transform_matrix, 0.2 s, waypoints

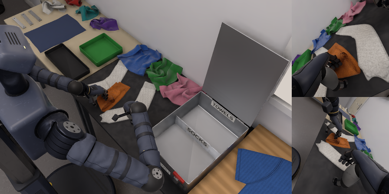R 422 -112 904, 1 0 -100, 36 93 0, 53, tips 15 13 124, 21 81 125, 4 81 125, -12 81 122, -27 82 109. L 401 127 826, 1 0 -100, -100 2 -1, 50, tips 15 -14 124, 21 -80 126, 4 -80 125, -12 -80 122, -27 -82 109. Base. Camera -26 -738 2062, 41 46 -79, 73 -68 -1
right matrix: -0.932 0.362 0.005 0.422 0.362 0.932 -0.001 -0.112 -0.005 0.001 -1.000 0.904; gripper: 0.053; thumb: 0.015 0.013 0.124; index: 0.021 0.081 0.125; middle: 0.004 0.081 0.125; ring: -0.012 0.081 0.122; little: -0.027 0.082 0.109
left matrix: -0.020 -1.000 0.007 0.401 -1.000 0.020 0.000 0.127 0.000 -0.007 -1.000 0.826; gripper: 0.050; thumb: 0.015 -0.014 0.124; index: 0.021 -0.080 0.126; middle: 0.004 -0.080 0.125; ring: -0.012 -0.080 0.122; little: -0.027 -0.082 0.109
base: 0.000 0.000 0.000

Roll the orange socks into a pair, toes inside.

right matrix: -0.932 0.362 0.004 0.423 0.362 0.932 -0.001 -0.112 -0.004 0.001 -1.000 0.904; middle: 0.004 0.080 0.125; ring: -0.012 0.081 0.121
left matrix: -0.020 -1.000 0.002 0.407 -1.000 0.020 0.002 0.126 -0.002 -0.002 -1.000 0.824; gripper: 0.052; thumb: 0.015 -0.014 0.125; index: 0.020 -0.081 0.126; middle: 0.004 -0.082 0.126
